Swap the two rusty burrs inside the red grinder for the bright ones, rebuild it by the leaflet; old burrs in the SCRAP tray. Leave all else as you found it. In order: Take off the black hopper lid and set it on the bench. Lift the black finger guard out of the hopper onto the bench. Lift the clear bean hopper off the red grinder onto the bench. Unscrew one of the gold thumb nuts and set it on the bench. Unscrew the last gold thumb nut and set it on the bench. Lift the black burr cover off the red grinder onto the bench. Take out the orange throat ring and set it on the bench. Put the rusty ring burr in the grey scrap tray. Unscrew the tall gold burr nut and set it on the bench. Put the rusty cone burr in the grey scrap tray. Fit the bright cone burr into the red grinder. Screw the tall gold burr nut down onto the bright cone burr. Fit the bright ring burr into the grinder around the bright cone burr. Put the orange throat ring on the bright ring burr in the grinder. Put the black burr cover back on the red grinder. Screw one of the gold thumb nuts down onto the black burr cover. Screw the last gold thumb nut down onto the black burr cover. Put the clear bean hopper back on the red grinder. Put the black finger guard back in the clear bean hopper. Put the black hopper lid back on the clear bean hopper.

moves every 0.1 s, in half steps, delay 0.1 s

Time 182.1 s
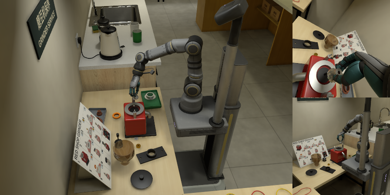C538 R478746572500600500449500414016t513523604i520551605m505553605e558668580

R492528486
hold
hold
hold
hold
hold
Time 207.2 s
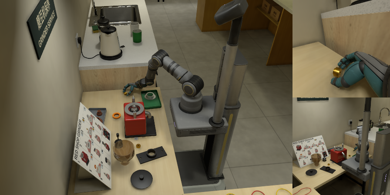C538 R457806658440571463448500585038t513514605i520564605m506564605e518708617

hold
Rt500506500i500495500m500495500
Rt500505500i500495500m500495500
Rt500505500i500495500m500495500
Rt500505500i500495500m500495500
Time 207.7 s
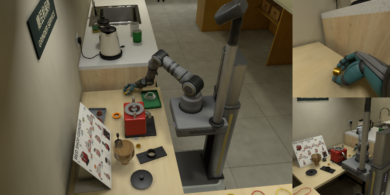C538 R457806658440571463448500585022t513522605i520557605m506557606e518708617

Rt499500500i500495500m500499500
Rt500505499i499499500m500498499
Rt501512496i499496498m499494497
Rt502520493i498493497m499491496
Rt502519493i499492497
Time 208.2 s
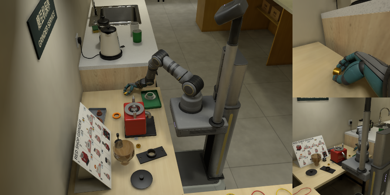C538 R457806658440571463448500585019t513524604i520555605m505556605e518708617

Ri499491498m500491497
hold
hold
Rt501517495i498491497m500490496
hold
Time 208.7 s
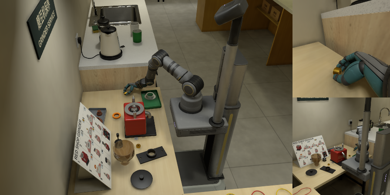C538 R457806658440571463448500585018t513525604i520555605m506556605e518708617

R497488500501498499500
R494468500504496493500
R483448499515486478500
R467440500533470456500
R452440504552456438500
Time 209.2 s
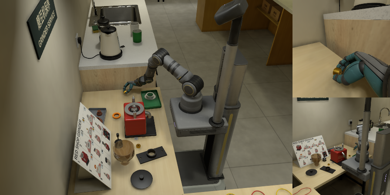C538 R455800658450579464442500581018t513524604i520554605m506555605e518703613

R443444506568446426500
R440446506580444428500
R440452503587442432500
R441460495593440441500
R445472485595438450500
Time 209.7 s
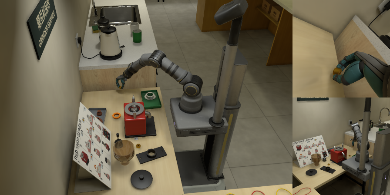C538 R446791660503600506415499552018t513524604i520554605m506555605e510701596

R454492471598432461500
R468516456593426471500
R481542444580426480500
R490562433558434492500
R492568439535448500500
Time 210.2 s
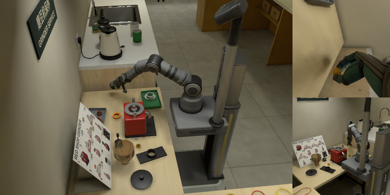C538 R439794654504576565400501505018t513524604i520554605m506555605e510701594

R495566456517468503500
R498552477506484503500
hold
R501514499500498500500
hold
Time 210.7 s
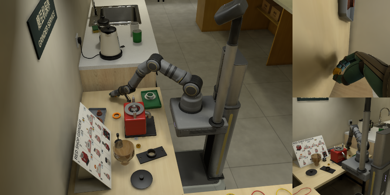C538 R438804648493571570400500490018t513524604i520554605m506555605e509705600

hold
hold
R500504503496500498500
R500508503493500498500
R500512503490500498500
R499512501490500498500
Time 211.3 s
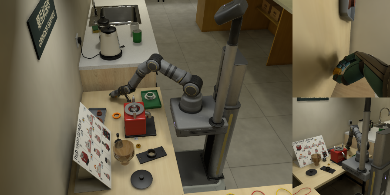C538 R438805649493573568401500490018t513524604i520554605m506555605e509706601

R499508501
hold
hold
hold
Rt500514496i500494499m499493498
Rt500505499i500498499m500498499
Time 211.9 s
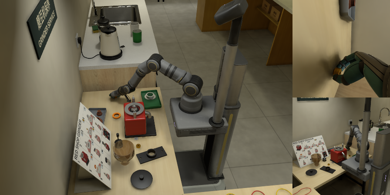C538 R438806649494575566401500490019t513524604i520554605m506555605e509707602

Rt500499500i500501500m500501500
Rt500499500i499501500m500501500
Rt500498500i499502500m500502500
Rt500498500i500503500m500502500
Rt500494500i500506500m500505500
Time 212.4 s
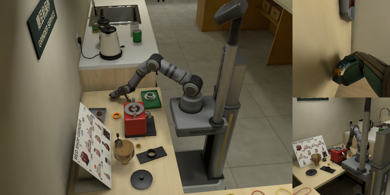C538 R438806649494575566401500490024t513521605i520557605m506558605e509707602

Rt500492500i500508500m500508500
hold
Ri500504500
hold
Rm499500500
hold
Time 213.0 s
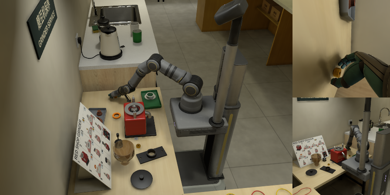C538 R438806649494575566401500490040t513513605i520565605m505566605e509707602

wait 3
R501488501485500498500
R500474503469500496500
R500462508445502494500
R500458511430502492500
R499458514420502493500
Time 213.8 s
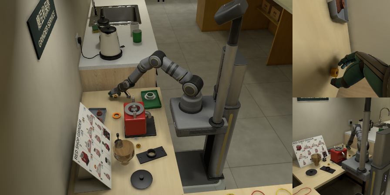C538 R438803649496589546400501490040t513513605i520565605m505566605e516703610

R499462517420500493500
R499470514429500495500
R500478511445500497500
R500488506466500499500
R500494503
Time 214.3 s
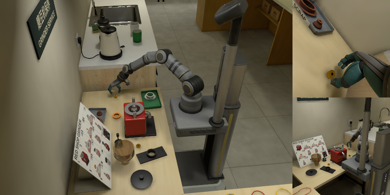C538 R438797650500600502400500491040t513513605i520565605m505566605e524710624

hold
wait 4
R499500499
R499502499
hold
hold
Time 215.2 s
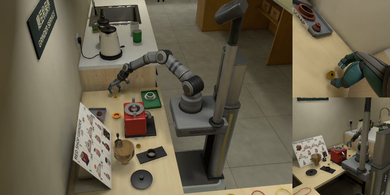C538 R438797650500600500400500490040t513513605i520565605m505566605e524711625

hold
R499518501t500503500i500498500m500497500
R499536501t500505500i500495500m500495500
R499550501t500505500m500495500
R499548501t500505500i500495500m500495500
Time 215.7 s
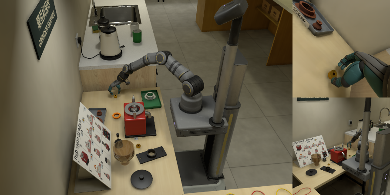C538 R438802650500600500400500490032t513517605i520561605m505561605e523714625

R500534500t500505500i500495500m500495500
R500518500t500505500m500495500
Rt500505500i500495500m500495500
Rt500505500i500495500m500495500
Rt499500500i500495500m500494500
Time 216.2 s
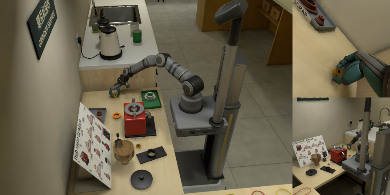C538 R438806650500600500400500490020t513522605i520555605m505555606e523717626

Rt500505498i500498499m500498498
Rt501514495i499496498m500495497
Rt502523492i499493497m500493496
R499496499i499491497m500491496
R499488499i499490497m500490496
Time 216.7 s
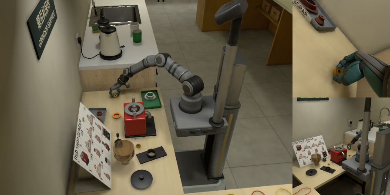C538 R438806650500600500400500490017t513525604i520555605m505554605e523717626

R499472499i498490497
R500452500
R503424494500496494500
R506396483502490487500
R514382459505478473500
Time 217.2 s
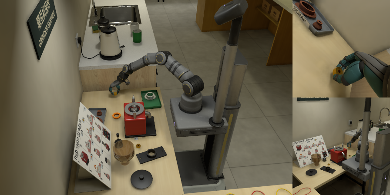C538 R438795649502600500401502489017t513525604i520555605m506554605e523710624

R525382433509462456500
R536394409516444447500
R545406393520426446500
R552418386521410458500
R554426387515396475500
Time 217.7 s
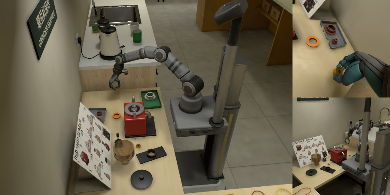C538 R446774632529594518418534454017t513525604i520555605m506554605e521696610

R555434394505388490500
R553440404496382498500
R550444413489382502500
R547444415483382505500
R545446420480382502500
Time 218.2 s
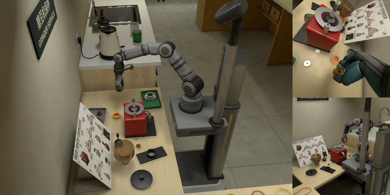C538 R456761613508594534477535409017t513525604i520555605m506554605e528686605

R545446420479382498500
R544446421479382495500
R542446422479382492500
R542446422482382489500
R541446421483382488500
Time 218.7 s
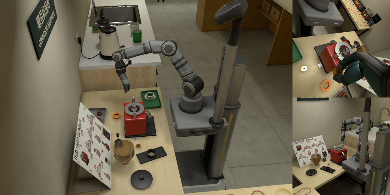C538 R464751596488598518554522419017t513525604i520555605m506554605e529684603

R540446422486384485500
R540446422489384483500
R538452421492384480500
R537462419495384480500
R534492425498392480500
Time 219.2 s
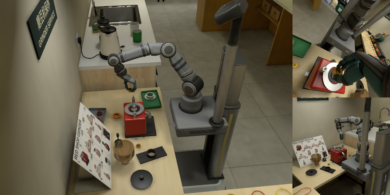C538 R472740579492600501599508486017t513525604i520555605m506554605e526684597

R529536437501408483500
R523566454502434487500
R512576475502462493500
R506558489
R501534499
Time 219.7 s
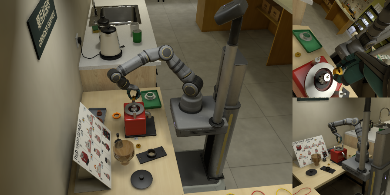C538 R477751570500600500595500531017t513525604i520555605m506554605e521686593

hold
hold
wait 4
R500498503
hold
hold
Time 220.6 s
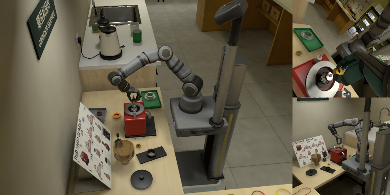C538 R477752570500600500595500531017t513525604i520555605m506554605e521686593

R497512500
R497526497
R497534497
R499532499t503519494
hold
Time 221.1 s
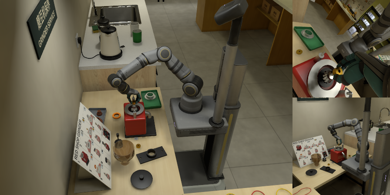C538 R477757570500600500595500531017t513525604i520555605m506554605e519688593

hold
hold
hold
R500506503
R499510501500504500500
R499510501500530500500
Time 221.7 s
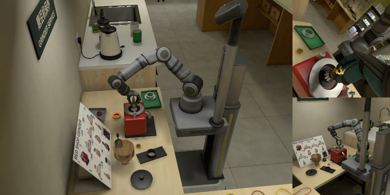C538 R477758570500600500595500531017t514525604i520555605m505554605e519689593

R499506501500562500500
R500502503499602501500
R500502503499628501500
R500500503500646500500
R499500501499654499500t501520493
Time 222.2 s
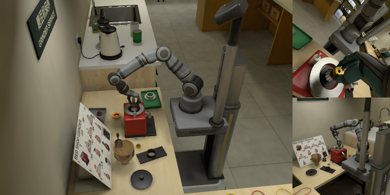C538 R477759570499600500597501475017t514524604i520554605m505553605e522687598

R499500501499658499500
R499500501500658500500
R499500501500658500500
R499500501500656500500
R500500500499656501500
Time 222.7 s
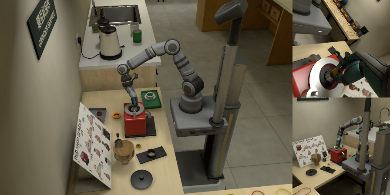C538 R476759570500600501521501402017t513524604i520554605m506553605e540676598

R500500500500654500500
R500500500500654500500
R499502501500654500500
R499502501500650500500
R499500501500646500500e575504375
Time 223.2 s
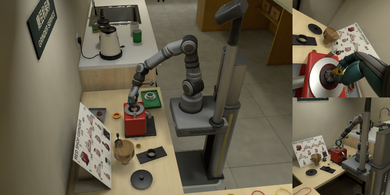C538 R477759570500600501422501438017t513524604i520554605m506553605e560668575

R499498499499638501500
R499498499500630503500
R499500499499626501500e532604282
R497502500500628500500e513640285
R497502500499634499500
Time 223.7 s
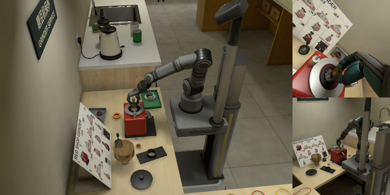C538 R477759570500600500404500528017t512524604i520554605m506554605e569681538

R499502501501642499500t504521493
R499502501501650499500e437656397
R499502501501654499500e411598451
R499502501500656500500e391542492
R499500501500656500500e376514517
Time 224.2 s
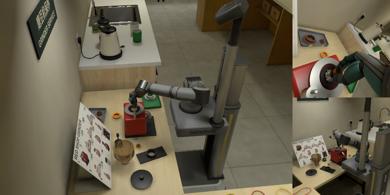C538 R477760570500600499474501597017t512524604i520554605m506553605e557708518

R499500501500656500500e370504533
R500500500500656500500e369490553
R500500500499656499500e373480572
R500500500499656499500e387470584
R499498501499652499500t505521493e404478581
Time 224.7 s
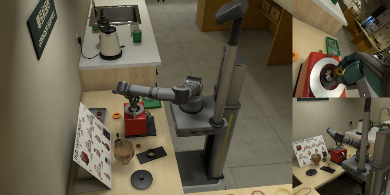C538 R477760570499600500575501566017t512523604i520553604m505553605e531706529

R499498501499636499500e429476574
R499498501499612499500
R499498501497572500500
R499498501499536501500
R499498501499512501500t505522492
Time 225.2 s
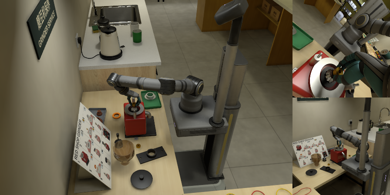C538 R477760570500600500600500490017t513523605i520553604m505553605e521703539

hold
hold
hold
R499496501500496500500t503511497i500496499m500495498
R499494501500486500500t500500501i500499500m500499500
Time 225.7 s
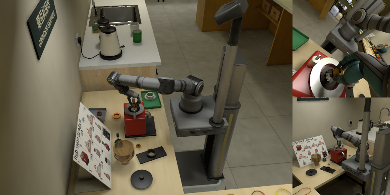C538 R477760570500600500599500487018t513523604i520553605m505553605e521704539

R499490501499446501500t500499500i500501500m500501500e522488488
R499484501499402501500t500499500i500502500m500502500e545478472
R499478501499368501500t500499499i500502500m500502500e569466463
R499476499500352500500t500498500i500503500m500502500e589458458
R499482499500348500500t500495500i500505500m500505500e605450463
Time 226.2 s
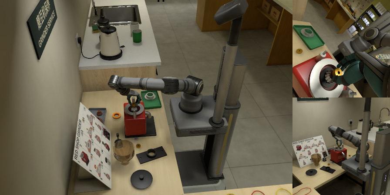C538 R477758571499600500588501548024t513520605i520556605m505556605e530699534

R499488499500348500500t500496500e617442476
R500492500500348500500t500498500
R500494500500348500500
R500496500501348499500i500501501
R497498500501348499500
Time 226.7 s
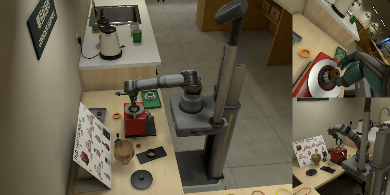C538 R477756571500600499499501600031t512517605i520560605m505561605e554686533

R497498500501348501500
R497500500500350500500
R499500499499360501500
R500504497500370500500
R500504497500384500500e514462624
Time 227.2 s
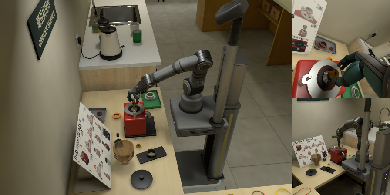C538 R476756570500600500413501550031t512517605i520561606m505561605e569671557

R500504500500398500500
R498502504500412500500e494484588
R498502504501418501500
R498502504501416501500
R499500501501410501500
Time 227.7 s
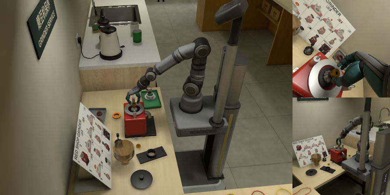C538 R477756570501600500401501486031t512517605i520561606m505561605e568667576

R497498503500404500500
R496498501499390501500
R496498501499374501500
R497498500500360503500
R499498501500352503500
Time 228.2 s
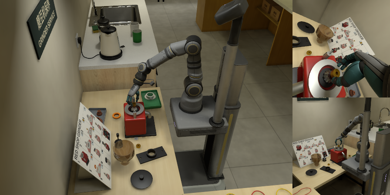C538 R477756570501600500441501420031t512517605i520561606m505561605e554668580

R500500500499348501500
R501500501499348499500
R501502501499350499500
R501500501500350500500
R501502501500350500500
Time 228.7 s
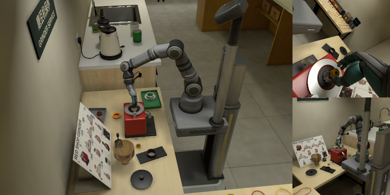C538 R477756570499600500543500410031t512517605i520561606m505561605e532676581

R500504500500350500500
R499506501501364499500
R499508501501384499500
R500508500501404499500
R501510501500414497500e487510512
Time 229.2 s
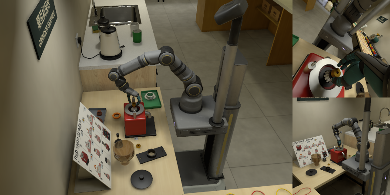C538 R477758570500600500598500480031t512517605i520561606m505561605e523682577

R501512501500416497500e485514549
R500514503500418500500e481522583
R497508503500440503500e486522570
R497502500498466504500
hold
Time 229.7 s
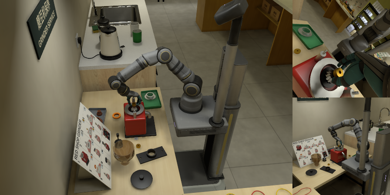C538 R477760571500600500596500529031t512517605i520561606m505561605e520686588

hold
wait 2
Rt500506500i500493500m500495500
hold
Rt500506499i500493499m500495500
Rt500503500i500493499m500495500
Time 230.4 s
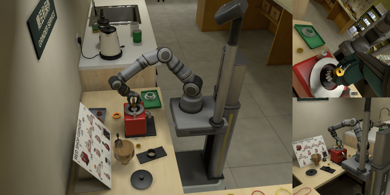C538 R477760570500600500595501531022t512521605i520555606m505557605e520686588

Rt501500500i500498500m500495500
Rt500502500m500499500
Rt501512497i499495498m500497498
Rt502519494i498491497m500493497
R499500501500514500500t502516495i498492497m500494497
R500498500500540500500t502516495i498491497m499493497
R500498500500578500500
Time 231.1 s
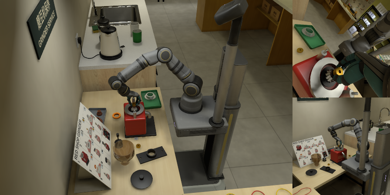C538 R477760570500600500596501528018t512524604i520553605m506554605e520686588

R500498500500612500500t502515496
R500498500500638500500
R500498500499650499500
R500498500499654499500
R499498499497654500500
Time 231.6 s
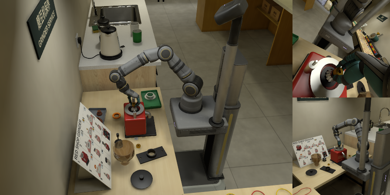C538 R477760570499600500584501446018t513523604i520553605m505554605e526683594

R499498499500654500500
R497498500500656500500t501517495
R497498500500656500500t501519494i498490497m500492497
R497498500499656501500t502521493i498489497
R497498500499654501500t502522492i498488496m500491497
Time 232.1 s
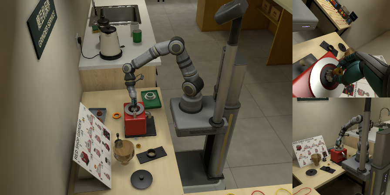C538 R477760570500600501490501401018t512523604i520553605m505553605e545671589

R497498500499654501500
R497500503500648500500
R497500503500634500500
R497498503500618500500e561500430
R497496503499610501500
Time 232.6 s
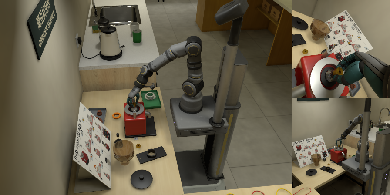C538 R477760570501600500409501459017t512524604i520553605m505553605e563667574

R496494501500606503500e539526371
R497496500500604503500
R497498500500610500500t502518494i498490497m500492497e520586298
R499500501499624499500t502521493i498489496m500491496e506624292
R497500503499640499500t502522492
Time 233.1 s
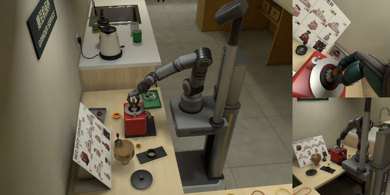C538 R477760570500600500406500533017t512523604i520553606m505554606e569679541

R500500503500652500500
R500500503500656500500
R500502503500656500500e402616441
R500502503500656500500e386562486
R501500501500656500500e372526518
